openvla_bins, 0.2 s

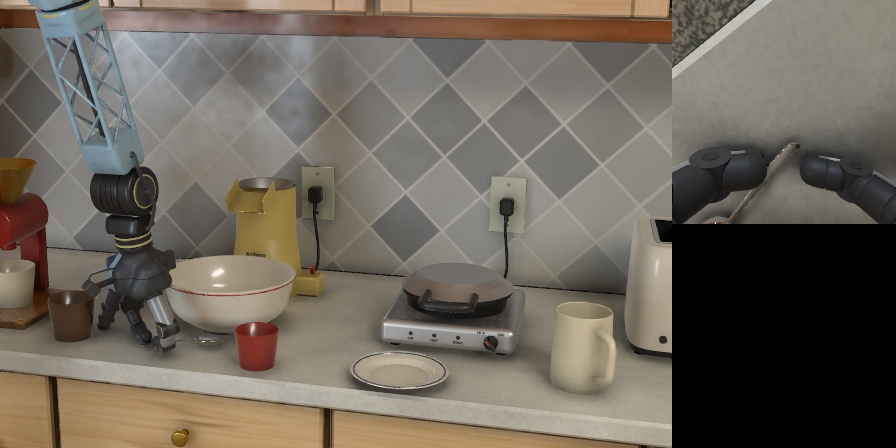R -312 204 1684, 10 93 34, -63 -21 75, 22, tips 0 -24 157, 30 123 159, 0 21 159, -30 124 157. Camera 1512, 1 -97 -24

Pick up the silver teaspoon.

129 128 127 128 128 128 27 128 129 128 128 128 128 128 127 128 128 128 128
